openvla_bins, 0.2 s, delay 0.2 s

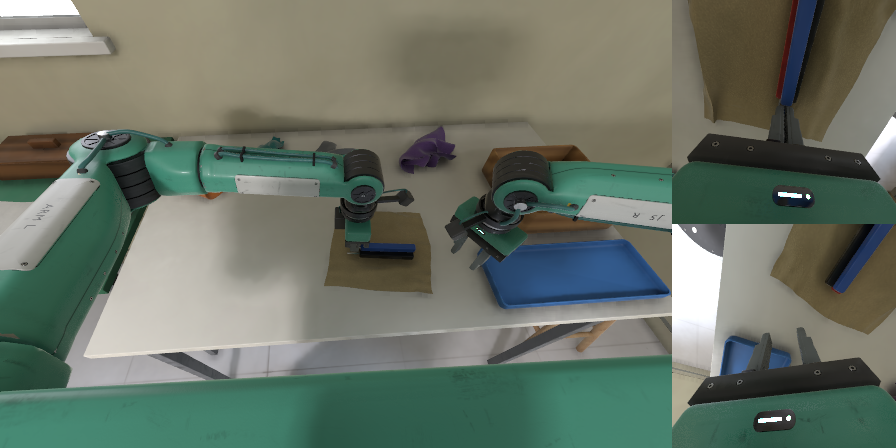R 268 65 575, 0 60 80, -58 -65 49, 38. L 42 47 637, 0 60 80, -3 80 -60, 2. Head -3 53. Camera 571, 0 -60 -80

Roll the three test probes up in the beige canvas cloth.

128 128 128 128 128 128 87 128 128 128 128 128 128 36 128 128
